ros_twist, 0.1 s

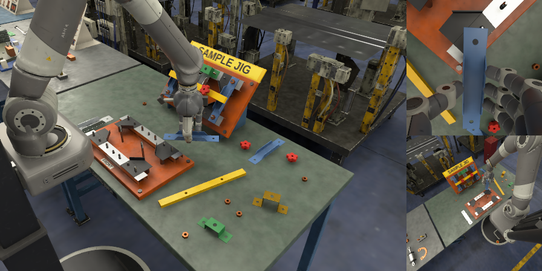R 496 -122 130, 3 2 -100, 74 67 4, 30, tips 0 -29 175, 30 25 177, 0 25 177, -30 25 178. Base. Camera -128 -809 812, 57 56 -60, 71 -71 1

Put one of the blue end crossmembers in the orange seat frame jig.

twist: {linear: {x: -0.105, y: 0.247, z: 0.033}, angular: {x: -0.03, y: -0.02, z: 0.57}}
gripper: {position: 0.016}
thumb: {thumb_x: 0.000, thumb_y: 0.000, thumb_z: 0.000}
index: {index_x: 0.000, index_y: 0.000, index_z: 0.000}
middle: {middle_x: 0.000, middle_y: 0.000, middle_z: 0.000}
ring: {ring_x: 0.000, ring_y: 0.000, ring_z: 0.000}
cmd_vel: {linear: {x: 0.000, y: 0.000}, angular: {z: 0.00}}
